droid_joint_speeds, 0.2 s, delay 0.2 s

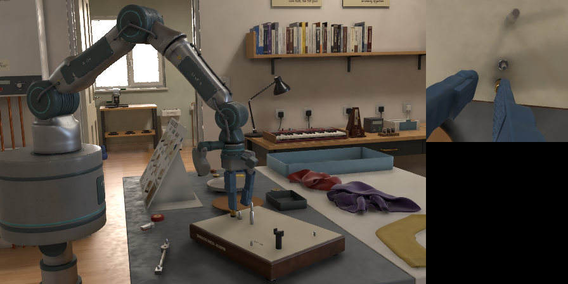R joints 34 53 86 -1 40 -139, 552 -349 84, 1 -1 -100, -96 -27 0, 24. Torso joints 252. Base. Camera 304 -1512 460, 16 97 -16, 99 -17 -3

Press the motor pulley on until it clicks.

[0.00, -0.07, 0.02, 0.00, 0.04, 0.00, 0.73, 0.000, 0.000, 0.000, 0.00]
